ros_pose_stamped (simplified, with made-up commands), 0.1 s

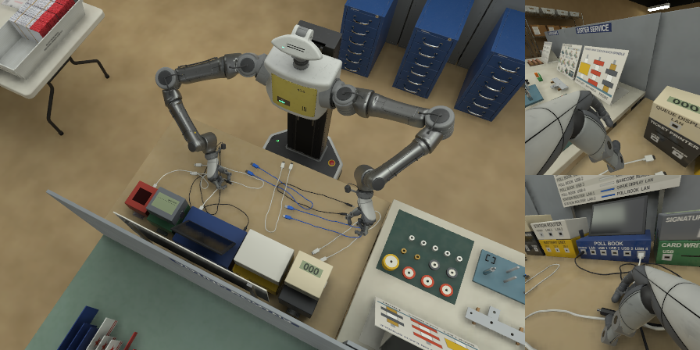R 520 -165 6, -2 64 -77, 100 4 0, 13, tips 16 30 122, 18 71 124, 7 47 80, -11 44 71. L 549 464 224, 46 -27 -85, -50 -87 1, 15, tips 16 -29 122, 18 -73 124, 7 -47 80, -11 -44 71. Base. Camera 1136 442 1838, -36 -23 -90, -45 89 -5
right_pose: {position: {x: 0.5199, y: -0.1649, z: 0.0062}, orientation: {x: -0.651, y: -0.678, z: -0.237, w: 0.246}}
right_gripper: {position: 0.0132}
right_thumb: {thumb_x: 0.0163, thumb_y: 0.0299, thumb_z: 0.1218}
right_index: {index_x: 0.0180, index_y: 0.0712, index_z: 0.1236}
right_middle: {middle_x: 0.0071, middle_y: 0.0473, middle_z: 0.0797}
right_ring: {ring_x: -0.0109, ring_y: 0.0437, ring_z: 0.0711}
left_pose: {position: {x: 0.5491, y: 0.4644, z: 0.2238}, orientation: {x: 0.929, y: -0.246, z: 0.265, w: 0.073}}
left_gripper: {position: 0.0151}
left_thumb: {thumb_x: 0.0161, thumb_y: -0.0287, thumb_z: 0.1223}
left_index: {index_x: 0.0176, index_y: -0.0730, index_z: 0.1238}
left_middle: {middle_x: 0.0066, middle_y: -0.0470, middle_z: 0.0801}
left_ring: {ring_x: -0.0107, ring_y: -0.0436, ring_z: 0.0713}
base: {forward: 0.0000, left: 0.0000, turn_left: 0.000}

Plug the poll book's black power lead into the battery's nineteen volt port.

right_pose: {position: {x: 0.5203, y: -0.1650, z: 0.0035}, orientation: {x: -0.651, y: -0.678, z: -0.237, w: 0.245}}
right_gripper: {position: 0.0104}
right_thumb: {thumb_x: 0.0163, thumb_y: 0.0323, thumb_z: 0.1218}
right_index: {index_x: 0.0180, index_y: 0.0677, index_z: 0.1236}
right_middle: {middle_x: 0.0071, middle_y: 0.0469, middle_z: 0.0794}
right_ring: {ring_x: -0.0109, ring_y: 0.0437, ring_z: 0.0712}
left_pose: {position: {x: 0.5494, y: 0.4642, z: 0.2237}, orientation: {x: 0.929, y: -0.246, z: 0.265, w: 0.073}}
left_gripper: {position: 0.0149}
left_thumb: {thumb_x: 0.0158, thumb_y: -0.0280, thumb_z: 0.1219}
left_index: {index_x: 0.0175, index_y: -0.0730, index_z: 0.1239}
left_middle: {middle_x: 0.0065, middle_y: -0.0470, middle_z: 0.0802}
left_ring: {ring_x: -0.0108, ring_y: -0.0442, ring_z: 0.0712}
base: {forward: 0.0002, left: 0.0000, turn_left: 0.000}
